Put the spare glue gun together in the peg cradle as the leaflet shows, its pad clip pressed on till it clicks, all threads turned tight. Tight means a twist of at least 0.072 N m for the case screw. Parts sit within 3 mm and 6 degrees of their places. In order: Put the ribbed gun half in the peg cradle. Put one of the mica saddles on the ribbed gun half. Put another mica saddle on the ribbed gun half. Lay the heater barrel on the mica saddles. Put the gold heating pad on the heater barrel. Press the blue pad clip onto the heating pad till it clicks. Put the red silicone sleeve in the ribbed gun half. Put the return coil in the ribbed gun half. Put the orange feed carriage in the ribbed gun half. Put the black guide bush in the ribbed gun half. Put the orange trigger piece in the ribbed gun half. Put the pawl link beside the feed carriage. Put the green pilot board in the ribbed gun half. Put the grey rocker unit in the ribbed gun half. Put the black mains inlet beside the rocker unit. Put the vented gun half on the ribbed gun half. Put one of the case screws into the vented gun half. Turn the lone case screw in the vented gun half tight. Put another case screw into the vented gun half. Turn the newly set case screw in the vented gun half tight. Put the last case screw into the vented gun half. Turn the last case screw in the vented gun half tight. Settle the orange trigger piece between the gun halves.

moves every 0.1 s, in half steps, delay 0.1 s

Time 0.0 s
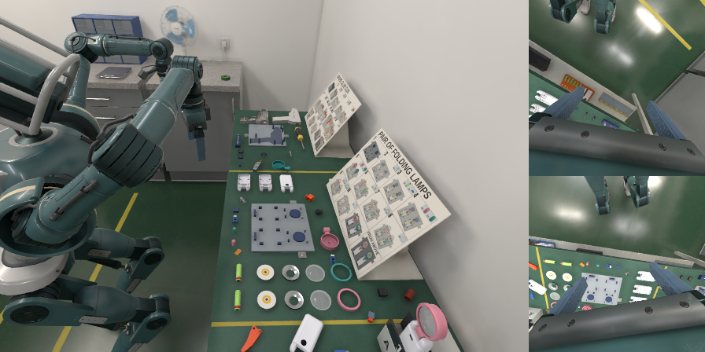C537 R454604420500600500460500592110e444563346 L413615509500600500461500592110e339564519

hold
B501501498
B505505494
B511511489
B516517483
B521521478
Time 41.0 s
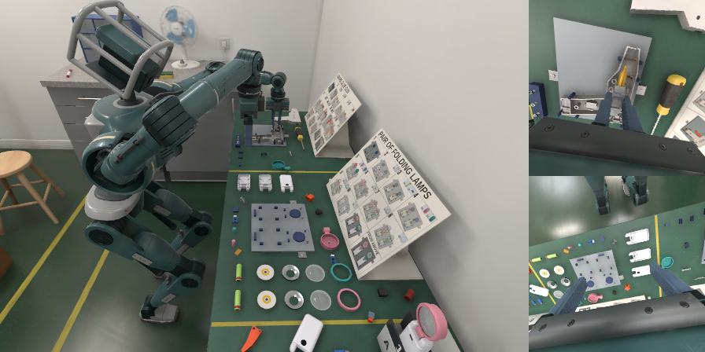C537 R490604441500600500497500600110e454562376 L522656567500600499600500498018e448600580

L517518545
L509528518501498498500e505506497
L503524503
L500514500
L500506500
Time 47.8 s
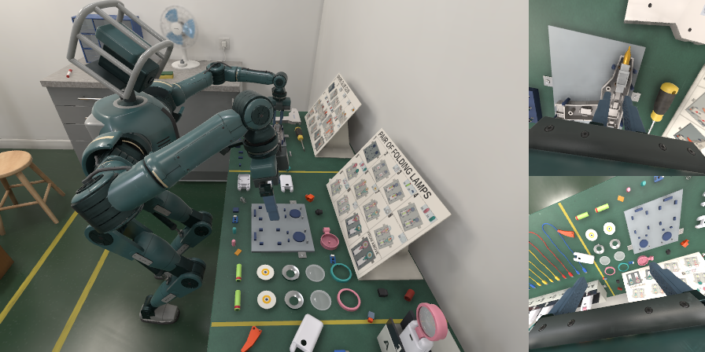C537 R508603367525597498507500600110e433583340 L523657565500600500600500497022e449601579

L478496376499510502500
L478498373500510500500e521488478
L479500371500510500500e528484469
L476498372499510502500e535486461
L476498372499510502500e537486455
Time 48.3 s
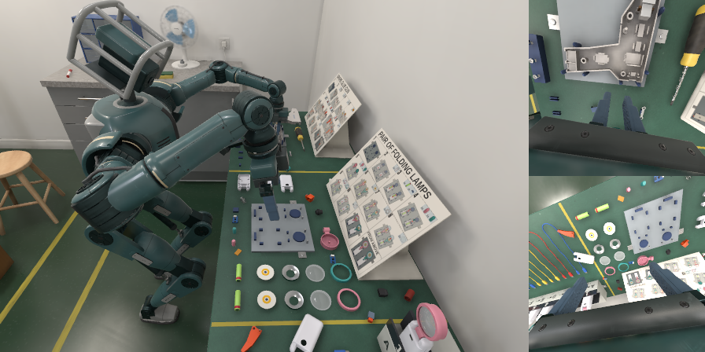C537 R508603367525597498507500600110e433583340 L517656531500600500599500488022e453597574

L478498373500510500500e540488448
L478498373500510500500e542488439
L478498373499510502500e542490433
L479498374497510500500e541490425
L478498376498510499500
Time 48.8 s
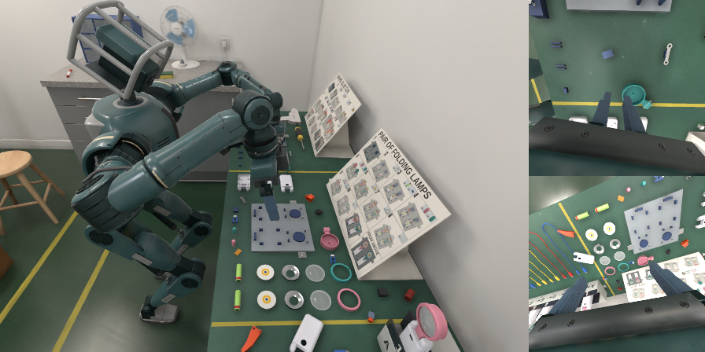C537 R508603367526597498507500600110e433583340 L510655497499600500598501479022e464594558

L476498374500510500500
L476498374500510500500
L478498373500510500500e524494398
L479498374500510500500e517494395
L478496373498510499500e510500394
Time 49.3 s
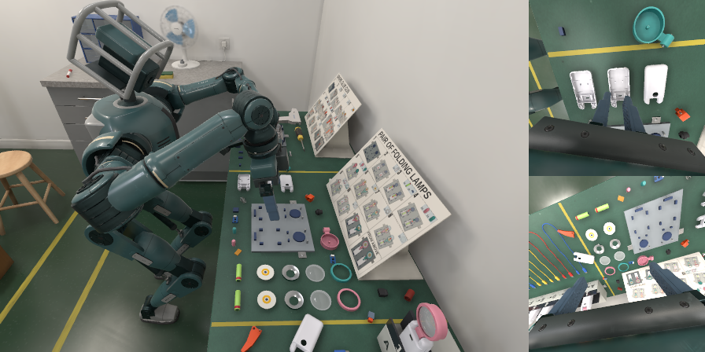C537 R508603367525597498507500600110e433583340 L504654463500600501595501470022e474592533

L479498384498510499500e503506399
L482500402500508500500e496506411
L488500436499506502500
L494500466
L499500489
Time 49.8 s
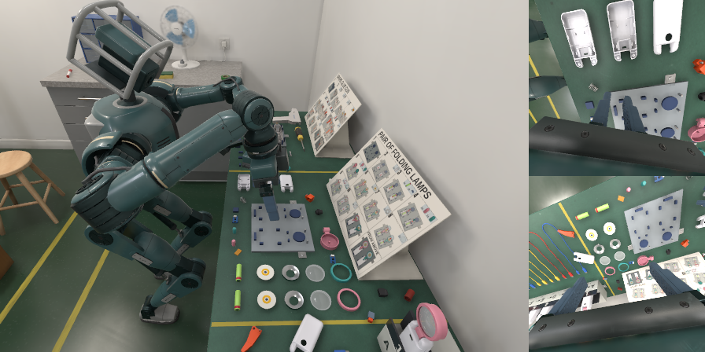C537 R508603367526597498507500600110e433583340 L500654437499600501593501463022e474593508

L500498497498500499500
hold
L502500501
B501500499
B501496494
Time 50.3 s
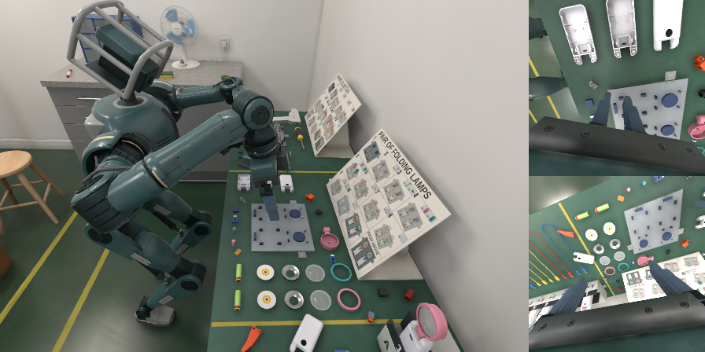C537 R508603367526597498507500600110e433583340 L500654437500600500593501463022e474594507

B500489484
B499481473
B498475464
B498471458
B498468454
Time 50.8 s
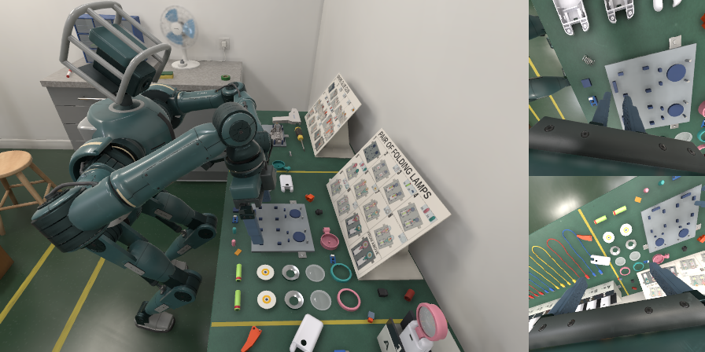C537 R499603348525597496516500599110e423583330 L497654418499600500589501455022e477594493

B498468454
B498470457
B498475464
B499481472
B500488482
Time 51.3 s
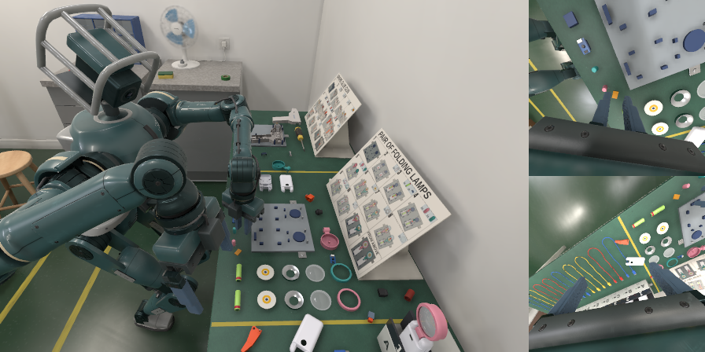C537 R478603316524597492531500595110e400583310 L487654386500600500581501441022e480594462

hold
hold
hold
hold
hold
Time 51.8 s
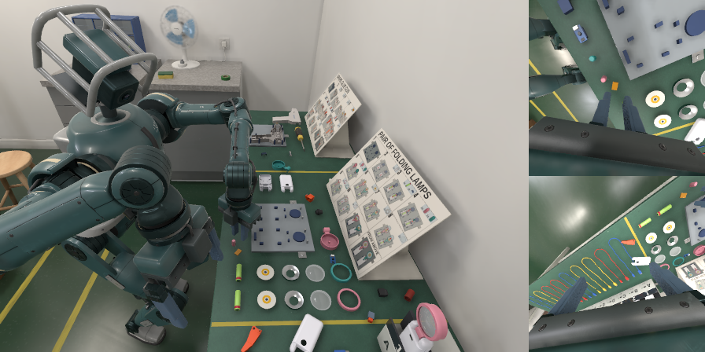C537 R476603313524597491533500594110e395583307 L486654382500600500580500440022e480594457

hold
L500502500
L498514499
L497526500
L497524500
L500514500498498499500
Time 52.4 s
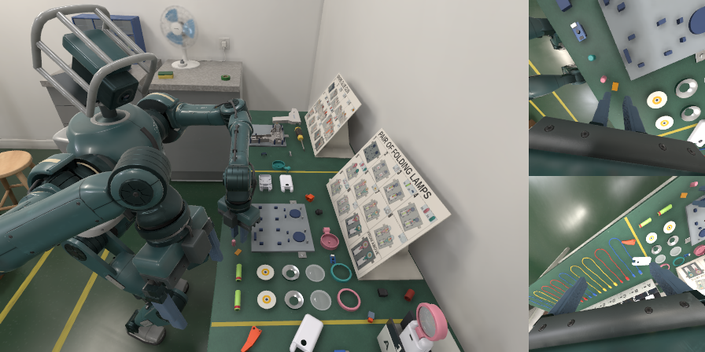C537 R475603313524597491533500594110e395583307 L485657382499600500580501440022e480595456

hold
L500502500500500500500
L500500500
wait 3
L499500502
hold
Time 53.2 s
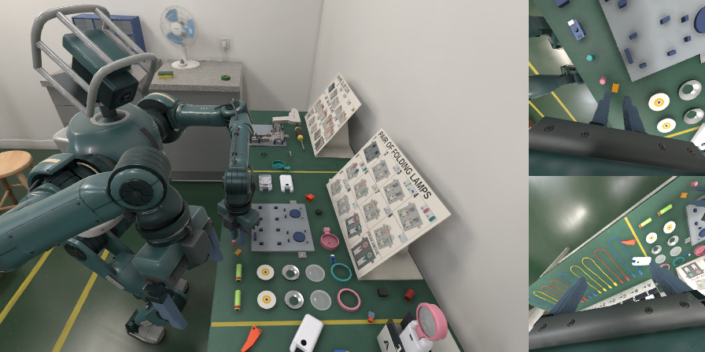C537 R475603313524597491533500594110e395583307 L485659382500600500580500440022e480596457

hold
L500498500
hold
hold
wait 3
L497504500500494500500
